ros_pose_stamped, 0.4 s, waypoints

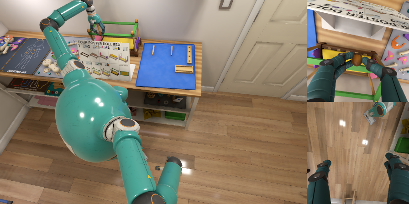R 113 -457 63, 1 1 -100, 64 77 1, 126, tips 0 -75 146, 12 74 147, -12 74 147. L 367 607 273, 0 -1 -100, -74 67 0, 17, tips 0 17 145, 12 -17 146, -12 -17 147. Base. Camera 5 -509 1024, 30 41 -86, 75 -65 -5
right_pose: {position: {x: 0.1126, y: -0.4568, z: 0.0634}, orientation: {x: 0.342, y: 0.940, z: 0.006, w: 0.001}}
right_gripper: {position: 0.1261}
right_thumb: {thumb_x: 0.0000, thumb_y: -0.0749, thumb_z: 0.1456}
right_index: {index_x: 0.0115, index_y: 0.0737, index_z: 0.1467}
right_middle: {middle_x: -0.0115, middle_y: 0.0737, middle_z: 0.1467}
left_pose: {position: {x: 0.3665, y: 0.6074, z: 0.2728}, orientation: {x: 0.406, y: -0.914, z: 0.003, w: 0.000}}
left_gripper: {position: 0.0174}
left_thumb: {thumb_x: 0.0000, thumb_y: 0.0172, thumb_z: 0.1450}
left_index: {index_x: 0.0115, index_y: -0.0170, index_z: 0.1460}
left_middle: {middle_x: -0.0115, middle_y: -0.0175, middle_z: 0.1465}
base: {forward: 0.0000, left: 0.0000, turn_left: 0.000}

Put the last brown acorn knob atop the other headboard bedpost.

right_pose: {position: {x: 0.1119, y: -0.4556, z: 0.0642}, orientation: {x: 0.335, y: 0.942, z: 0.003, w: 0.002}}
right_index: {index_x: 0.0115, index_y: 0.0736, index_z: 0.1468}
right_middle: {middle_x: -0.0115, middle_y: 0.0736, middle_z: 0.1468}
left_pose: {position: {x: 0.3658, y: 0.6090, z: 0.2719}, orientation: {x: 0.406, y: -0.914, z: 0.004, w: 0.001}}
left_gripper: {position: 0.0026}
left_thumb: {thumb_x: 0.0000, thumb_y: 0.0018, thumb_z: 0.1386}
left_index: {index_x: 0.0115, index_y: -0.0070, index_z: 0.1422}
left_middle: {middle_x: -0.0115, middle_y: -0.0050, middle_z: 0.1421}
base: {forward: -0.0246, left: 0.0417, turn_left: -0.060}
